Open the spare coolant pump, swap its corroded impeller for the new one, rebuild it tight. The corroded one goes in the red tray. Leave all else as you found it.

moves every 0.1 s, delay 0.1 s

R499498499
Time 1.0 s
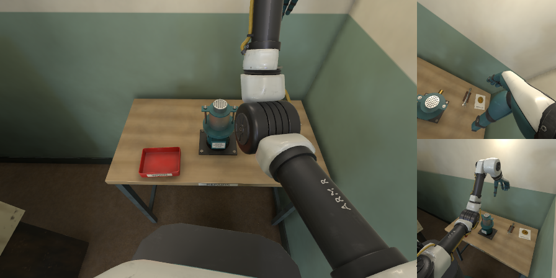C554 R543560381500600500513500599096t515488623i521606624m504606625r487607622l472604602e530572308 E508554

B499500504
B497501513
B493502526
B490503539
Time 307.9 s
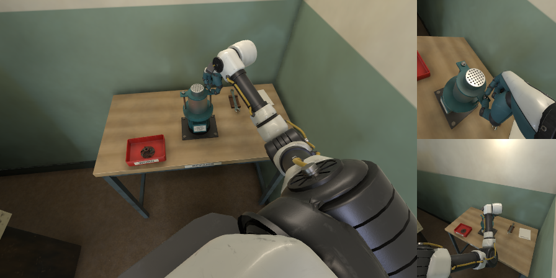C554 R506631403491599494442500581003t517533606i518558608m506543574r490540565l478539559e556610319 E464554

R500499498500517500500m500500498
R500499498500520500500t501505498i501494497m500500498r500501498l501500498
R499499498500521500500
R499499498500521500500t501506497i501493497m500500498
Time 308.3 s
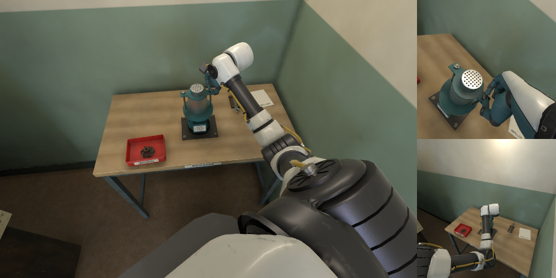C554 R506630403490599496463500593002t516533607i518557608m506543571r490541563l479539557e553613316 E464554

R499499498500521500500
R499499498500521500500t503508496i502493496r500500499l500501499
R498500498500521499500
R498500498500521499500t503509496i501492496m500500499r500500499
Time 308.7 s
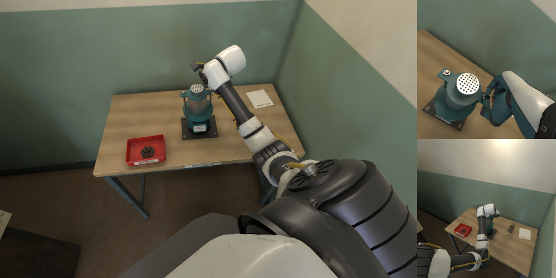C554 R506630403489599499490500600001t516534606i519557608m506543570r490541562l479540556e546616314 E464554

R498499498500521500500
R498500498500521500500t504510495i501491495m500500499r500500499l500500499
R498500498500521500500
R498500498500521500500t504511494i502490494m500501499r500500499
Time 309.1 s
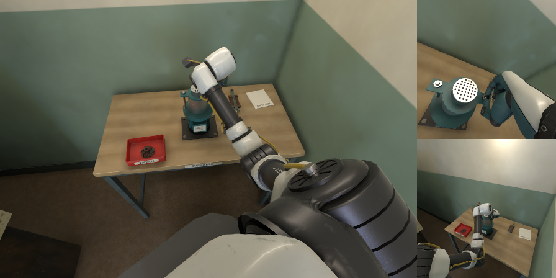C554 R506630403489599502518499598001t516534606i518557608m506543569r490541561l478540555e537618312 E464554

R498500498500520500500
R498500499499516499500t504512493i502488493m500500499r500501499l500500499
R498500499499511499500
R498500499500508500500t505513492i503487492m500500499
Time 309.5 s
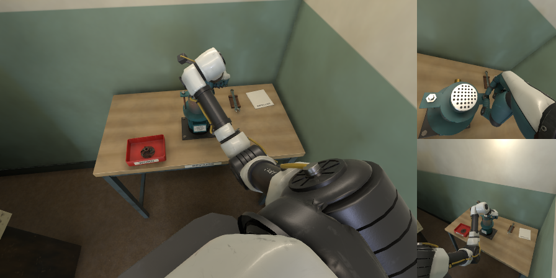C554 R506630403491599504539500592001t516534606i518557608m506544568r490542560l478540555e531618312 E464554

R498500499500507500500
R498500499500507500500t505515492i503486492m500500499r500500499
R498500499500507500500
Rt505516491i503485491m500500499l501501499
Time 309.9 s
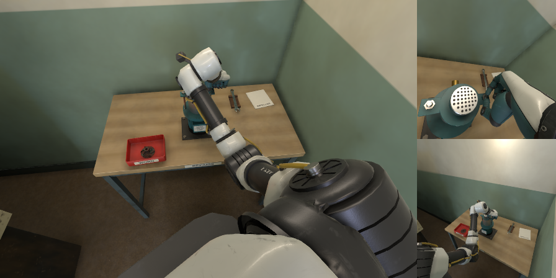C554 R506630403491599506547499588001t516534606i518557608m506544567r490542560l478540554e528618312 E464554

hold
R499498499500500500500t505517490i503484490r500500499
hold
Rt505518489i503483489m500500499l500500499
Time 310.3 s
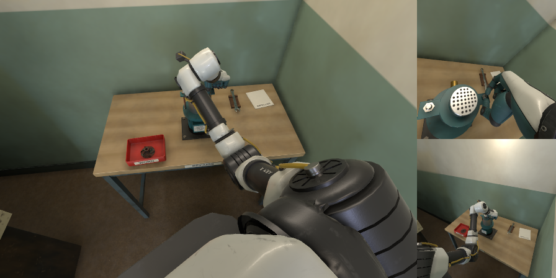C554 R506630403491599506548499588001t516534607i519557608m506544566r490542559l479541553e528618312 E464554

hold
Rt505519488i503482488r499501499
Rt504515491i503486491r500501499
Rt502505497i501495497r501500500
R499499499499499500500t500499500i500501500r500499501
Rt500496501i500503500
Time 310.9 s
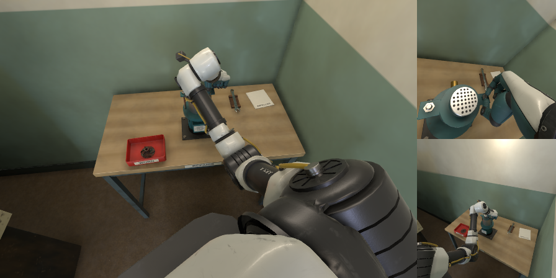C554 R506630403491599506548499588001t516534607i518557608m506544565r491542558l479541552e528618312 E464554

Rt500494501i500505500
R500498499500501500500t501493501i499510500m500500504r500500502l500499503
R500497499t501496499i499507499m500500506l500499504
Rt501499499m500500506l500499503
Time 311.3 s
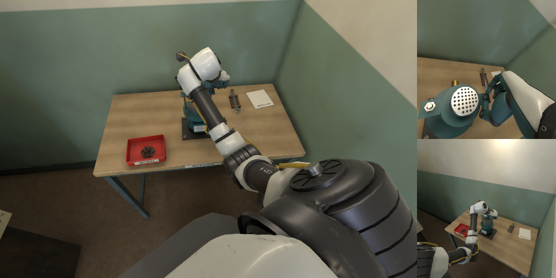C554 R506630403491599505548500588012t517527607i518565608m506544567r490541560l478540554e528618312 E464554

Rm500500505r500500502
Rl500500502
R500494499t500502499i500498499r500499505l501499503
R500485499t501510496i501491496m500500499r500499502l501500501
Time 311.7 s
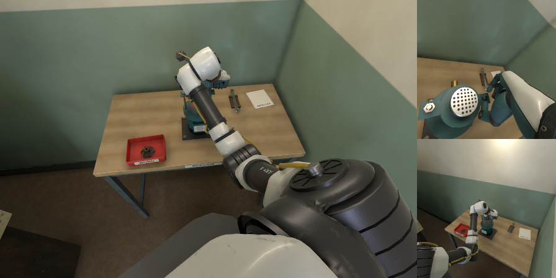C554 R506630403491599505548500588013t517527606i517567607m506544573r490541562l478540557e528617312 E464554

R499479499500499500500t500504499i500497499m500500501r500499503l501500502
R498478498500498499500t501511496i501491496m500500498r500500499l500500499
R494482498499494498500t500499501i500499501m500500501r500500501l500500501
R487485498498490496500t501506498i501492498m500500498r500500498l500500499
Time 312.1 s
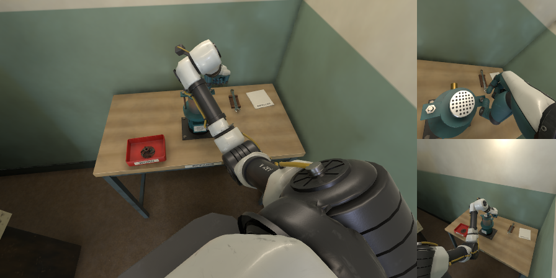C554 R506624403491600505546500589000t518537603i519559604m507544573r490540565l479539558e526615315 E464554

R482490498497486494500t500494503i499505503m500500502r500500502l500500501
R479493498497484493500i499505503
R480496498498484493500
R483497498499485493500
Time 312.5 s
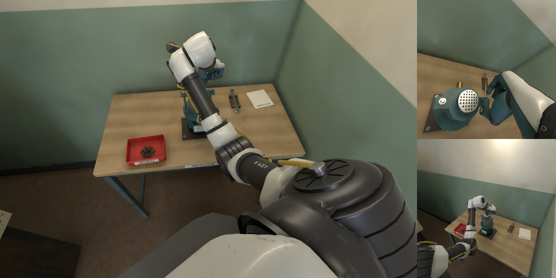C554 R500620402499600500529501596005t518532606i518562607m507543574r490540566l479539559e520613316 E464554

R486498498499486494500
R488498498499488494500
R487499498499487494500
R484500497500485493500
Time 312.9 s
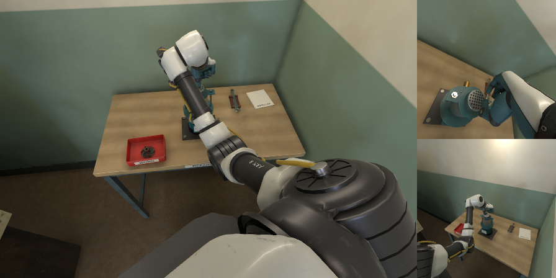C554 R495620402507600499511500599007t518531606i518563608m507544574r490540566l478539559e516612315 E464554

R482501497500483492500
R480502497501482492500
R480504497501482492500
R482508497501483493500
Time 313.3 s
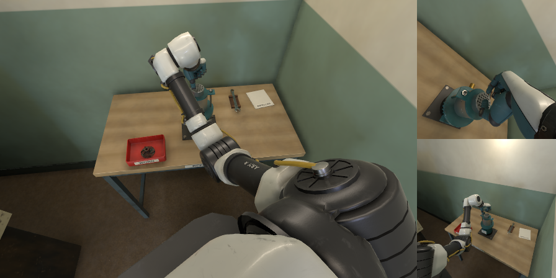C554 R488621402518598502488500599007t518531606i518563608m507544574r490540566l478539559e511612313 E464554

R486512497501486494500
R492515497501491496500
R497516498501495498500
R500514498501498499500
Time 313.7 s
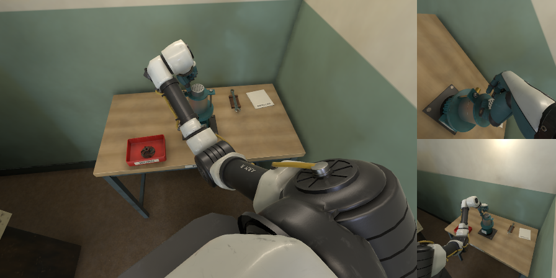C554 R484627401524597506472501596007t518531606i518563608m507544574r490540566l479539559e510614310 E464554

R500509499
hold
hold
hold
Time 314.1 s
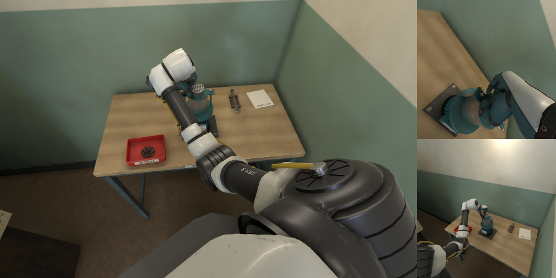C554 R484630401525597507471500596007t518531606i518563608m507544574r490540566l478539559e510615309 E464554

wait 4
R496498497500493500500
R493498496500487500500
R492498496500483500500
R493498497500483500500
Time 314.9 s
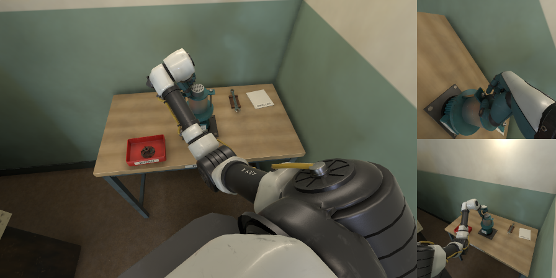C554 R482630401524597510461500592007t518531606i518563608m507544574r490540566l479539559e512615309 E464554

R494498497500483500500
R496499498500484500500
R498499498500484500500
R500498498500484500500
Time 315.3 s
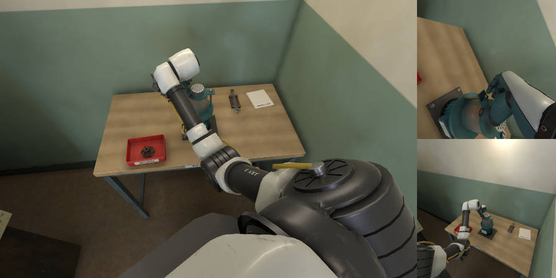C554 R480630401521597515441500581007t518531606i518563608m507544574r490540566l479539559e515616310 E464554

R500498498500489501500
hold
hold
hold
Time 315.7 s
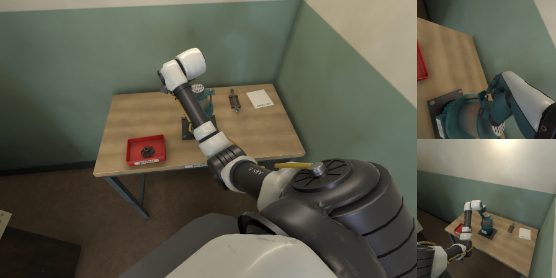C554 R480631401519597517432500573007t518531606i518563608m507544574r490540566l479539559e517616311 E464554

Rt500505500i501495500
R499498499500501500500
R500498499500502500500i501495500
R500498499500503500500t500499499i500499499
R500499499500504499500t500502498i500497498m500500499r500500499l500500499
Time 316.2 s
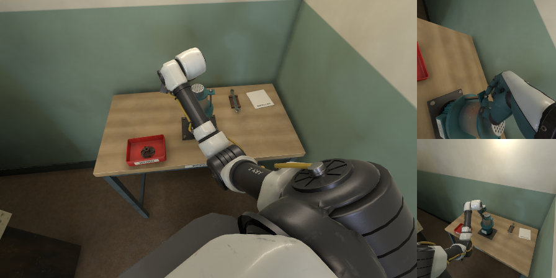C554 R480630401519597517433500574003t518534607i519559609m507544574r490540566l479539559e517616311 E464554

R499499499500506499500t500503498i500496498m500500498r500500498
R500498498501511500500m500500497r500500497l501500498
R500498498501516500500
R500499498500520500500t501504498i501496498
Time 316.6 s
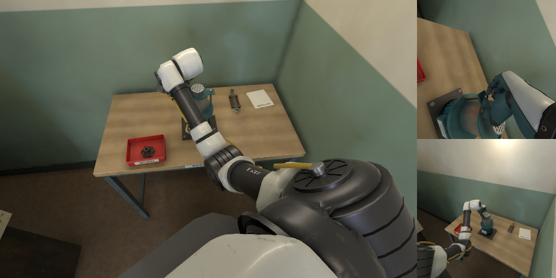C554 R480630401521597515441500581002t517533606i518558608m507544572r490540564l479539558e514616309 E464554

R499499499500521500500t501505498
R499499499500520500500t502506498i501495498m500500499r500501499
R499499499500520500500
R499499499500520500500t503507497i501494498m500500499l500501499
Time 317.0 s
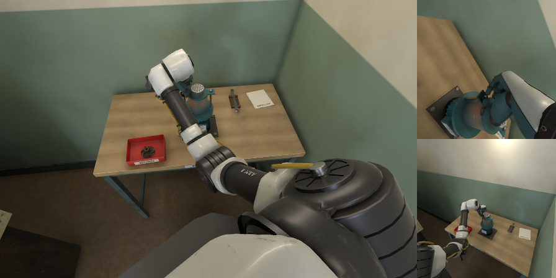C554 R480630401524597509465500594002t516534606i519557607m507544571r490541563l479539557e508614309 E464554

R499499498500520500500t503508496m500500499r499500499
R499499498500520499500
R499500499500520499500t503510495i501493497m500500499r500500499l500500499
R499500499500520500500
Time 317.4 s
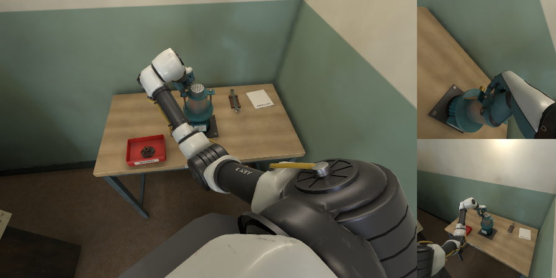C554 R480630400526597502491500600001t517534606i519557608m507544570r490541562l479540556e503611309 E464554

R499500499500520500500t503511494i501492495m500500499r500500499
R499500499500520500500
R499500499500520500500
R499500499500521500500t505513493i502490494m500500499r500501499l500500499
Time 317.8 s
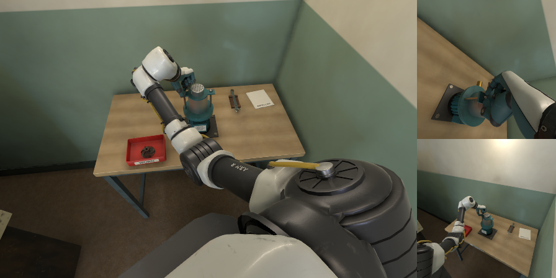C554 R480630400525597495518500598001t515534607i518557608m507544569r490541561l479540556e499607312 E464554

R499500499500520500500
R499500499500513500500t505514492i502489494m500500499
hold
R498500500500501500500t506515491i502488494m500500499r500500499l501501499
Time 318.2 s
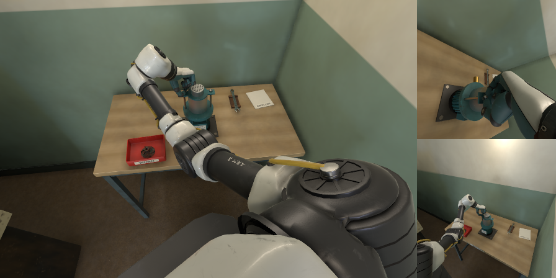C554 R481630400524597490539500592001t514534607i518557607m507544568r490542560l478540555e497603314 E464554

hold
Rt506517490i502487493m500500499r500500499
R499499499i500486491r500500499
Rt505518489m500501499
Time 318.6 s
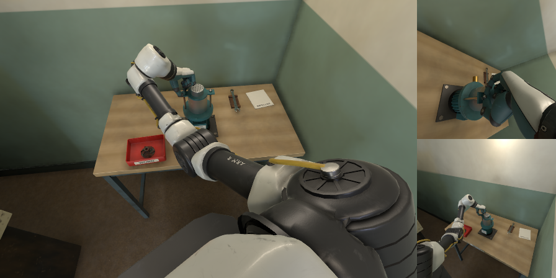C554 R481630400524597490539500592001t516534607i521557608m507544567r490542559l479541554e496603314 E464554

Rt506518488i501485490l500500499
hold
R500498498t507520487m500500499r500501499
hold
